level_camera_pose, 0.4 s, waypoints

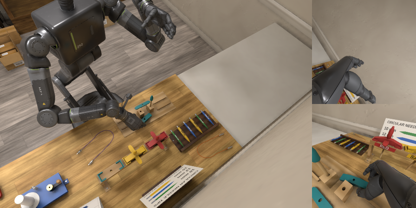R 22 1094 510, 32 87 37, 75 0 -67, 29, tips 15 16 125, 15 77 125, 6 43 74, -10 40 66, -21 39 59. L 66 552 665, -13 -1 -99, -99 -4 13, 96, tips 15 12 123, 21 -106 124, 4 -106 125, -13 -107 122, -28 -104 102. Base. Camera 1142, 9 86 50, 99 -10 0
R505774377532587537575500433029t500500500i500500500m500500500r500500500l500500500 L517638416487499401401496513096t500500500i500500500m500500500r500500500l500500500 B500500500

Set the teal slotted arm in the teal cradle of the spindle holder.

R507779379532587536575500434018t500506500i500492500m501500500l500500499
